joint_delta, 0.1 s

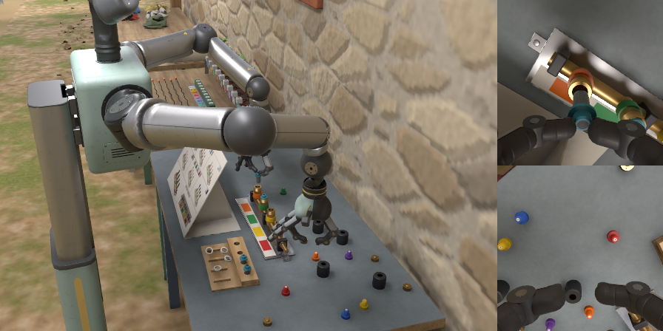R joints 118 61 -132 109 -69 7 -11, 474 -382 198, -1 0 -100, -82 57 0, 21, tips 0 -20 129, 23 103 129, 0 19 130, -23 103 129. L joints 99 23 -119 97 -66 5 -83, 521 132 140, -1 3 -100, 41 -91 -3, 8, tips 0 15 130, 23 -78 145, 0 -11 131, -23 -78 145. Torso joints 860. Base. Camera -68 -1409 1006, 30 84 -45, 94 -34 0

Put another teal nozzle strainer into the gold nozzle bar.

Rt500500499i500500500m500500500r500500500 L496504496498502498494492t500494497i500500500m500507496r500500500 B500500500
